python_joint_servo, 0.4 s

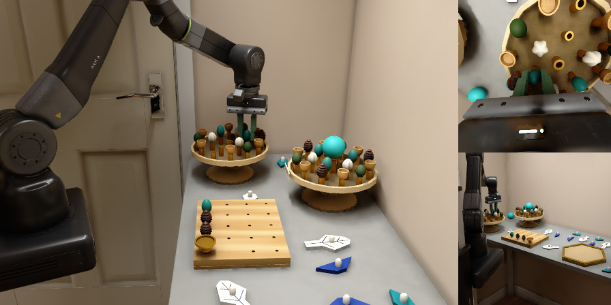R joints -20 51 67 0 63 -34, 645 141 126, 0 0 -100, -81 59 0, 24. Torso joints 469. Base. Camera 149 -915 559, 35 85 -39, 92 -39 -1
arm.servo_j([-0.344, 0.883, 1.167, -0.001, 1.092, -0.601])
arm.gripper.move(0.024)
torso.move(0.469)
base.move(0.000, 0.000, 0.000)

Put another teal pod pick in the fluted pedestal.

arm.servo_j([-0.344, 0.884, 1.166, -0.001, 1.093, -0.601])
arm.gripper.move(0.038)
